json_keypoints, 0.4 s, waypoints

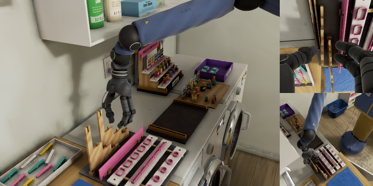R 1002 107 133, -3 25 -97, -99 10 5, 37, tips 0 -30 176, 15 29 178, -15 29 178. Camera 431 815 720, 48 -75 -46, -85 -53 -4
{"arm": {"points": [1005.5, 77.9, 248.8, 1030.4, 104.7, 131.0, 974.0, 110.2, 134.0], "thumb": [0.0, -30.1, 176.3], "index": [15.2, 29.1, 178.1], "middle": [-15.2, 29.1, 178.1]}}

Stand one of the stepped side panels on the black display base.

{"arm": {"points": [1016.4, 83.4, 221.1, 1041.6, 111.7, 103.7, 984.2, 114.3, 106.0], "thumb": [0.0, -30.5, 176.4], "index": [15.2, 29.7, 178.0], "middle": [-15.2, 29.7, 178.0]}}
